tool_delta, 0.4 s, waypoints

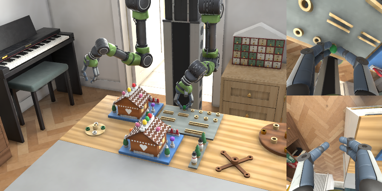R -386 837 1790, -18 98 -11, 92 13 -38, 25, tips 0 -21 146, 12 21 147, -12 21 147. L 167 916 1536, 0 100 0, -100 0 6, 14, tips 0 16 145, 12 -14 147, -12 -15 146. Base. Camera 951, -3 48 88, 100 7 0

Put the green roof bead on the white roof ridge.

R500500500500500500501t500500500i500500500m500501500 L499500500500499500486t500494499i500506499m500504499 B500500500
